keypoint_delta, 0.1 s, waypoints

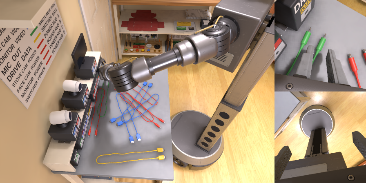R 343 412 1037, 0 100 0, 60 0 80, 110. L -200 878 845, -16 76 63, 97 0 25, 23. Base. Camera 924, -1 78 63, 100 1 0

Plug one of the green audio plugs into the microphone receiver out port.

R500500500 L499515515502500499502500501 B500500500
